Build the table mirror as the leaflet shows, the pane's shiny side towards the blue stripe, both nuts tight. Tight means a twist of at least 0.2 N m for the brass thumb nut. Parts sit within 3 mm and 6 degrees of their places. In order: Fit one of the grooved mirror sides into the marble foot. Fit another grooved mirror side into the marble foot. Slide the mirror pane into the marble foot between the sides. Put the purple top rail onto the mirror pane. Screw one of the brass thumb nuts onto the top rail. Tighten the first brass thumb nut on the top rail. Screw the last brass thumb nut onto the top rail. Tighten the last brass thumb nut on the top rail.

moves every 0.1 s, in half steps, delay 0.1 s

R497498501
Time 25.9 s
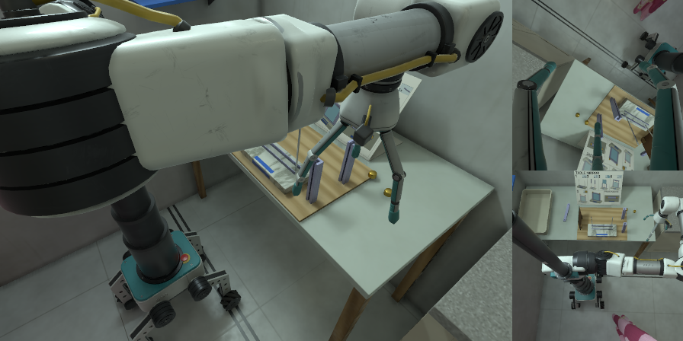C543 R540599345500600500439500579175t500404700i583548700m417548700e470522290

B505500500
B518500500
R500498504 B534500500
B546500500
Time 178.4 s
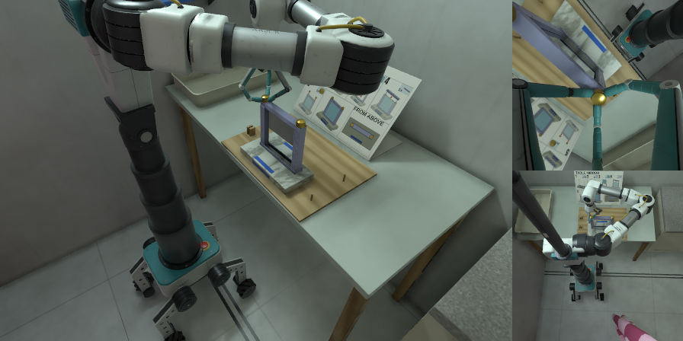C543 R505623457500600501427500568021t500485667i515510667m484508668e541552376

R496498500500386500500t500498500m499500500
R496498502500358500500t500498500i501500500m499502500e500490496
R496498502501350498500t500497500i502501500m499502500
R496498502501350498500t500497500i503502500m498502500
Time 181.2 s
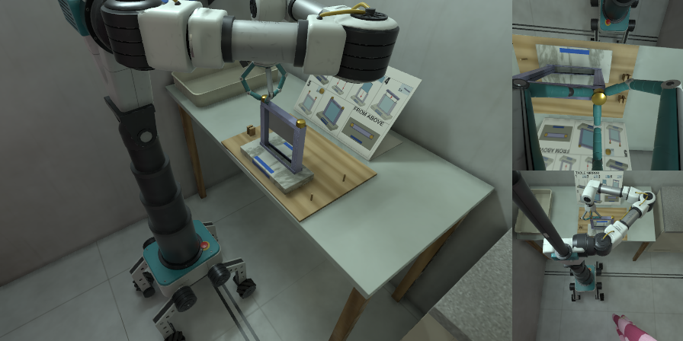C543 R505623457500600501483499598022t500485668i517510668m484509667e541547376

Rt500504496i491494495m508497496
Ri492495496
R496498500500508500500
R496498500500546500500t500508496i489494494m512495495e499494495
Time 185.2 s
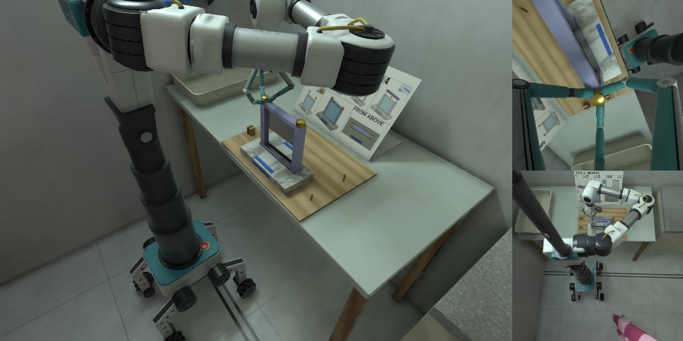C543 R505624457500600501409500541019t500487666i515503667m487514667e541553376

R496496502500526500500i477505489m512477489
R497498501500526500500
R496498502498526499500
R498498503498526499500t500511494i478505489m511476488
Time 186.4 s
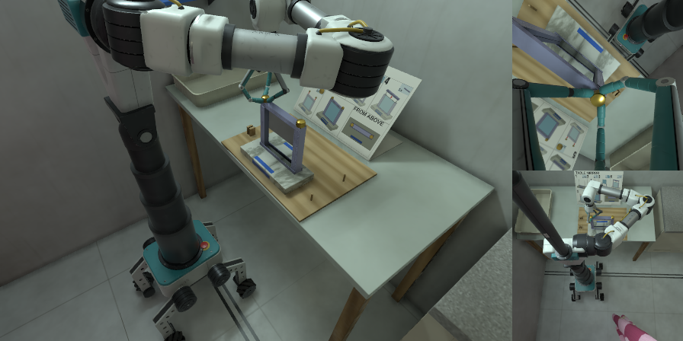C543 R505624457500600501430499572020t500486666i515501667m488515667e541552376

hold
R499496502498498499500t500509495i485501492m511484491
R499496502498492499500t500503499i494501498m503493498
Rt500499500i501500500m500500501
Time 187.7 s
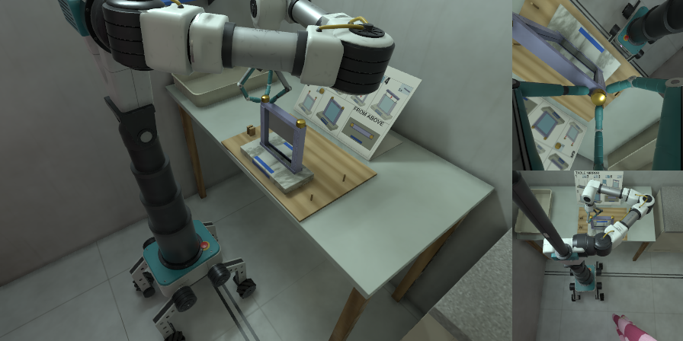C543 R505621457500600500428499569041t500473668i523512668m477515669e541551377

R508418509m492504514
R523404520t500496509
R539400529
R546410533
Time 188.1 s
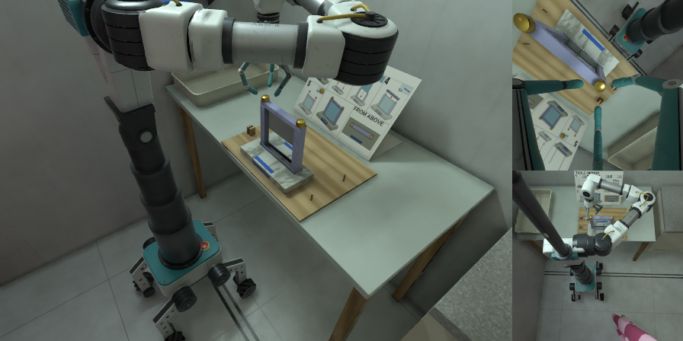C543 R509606460500600501428499569060t500464683i532518683m469519683e541545378

R540426530
R526448522
R514470512
R504486505
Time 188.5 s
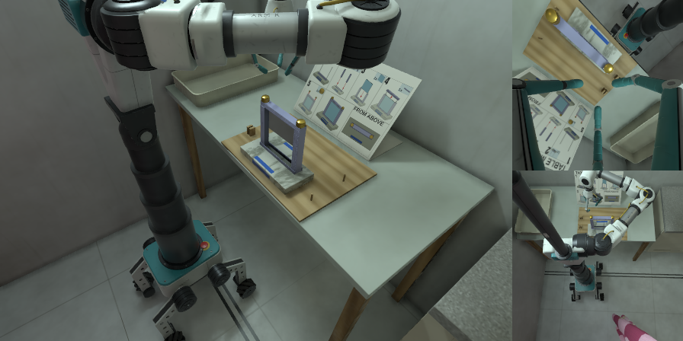C543 R515597464499600500428499569060t500463683i532518683m469519683e542541381

R499494502
R497496501501500498500
hold
hold
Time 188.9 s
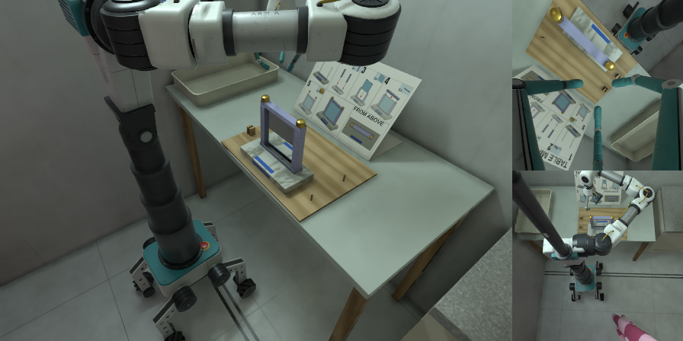C543 R515596464500600500428499569060t500463683i532518683m469519683e542540381

hold
hold
hold
hold
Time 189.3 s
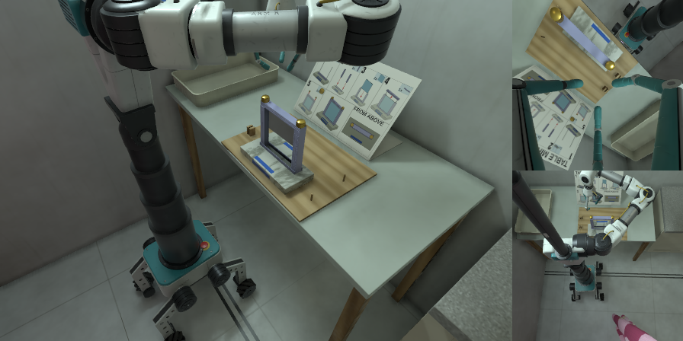C543 R515596464500600501428499569060t500463683i532518683m469519683e542540381

hold
hold
hold
hold
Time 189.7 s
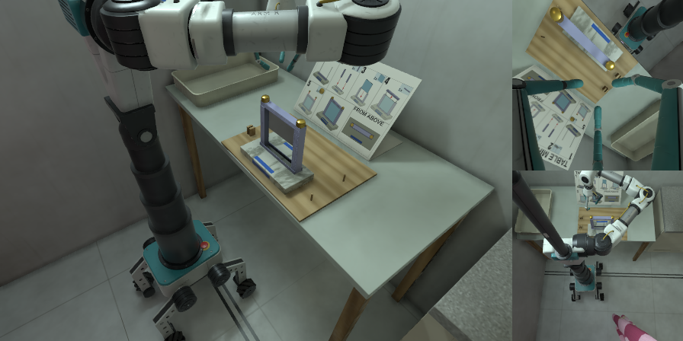C543 R515596464500600501428499569060t500463683i532518683m469519683e542540381

done
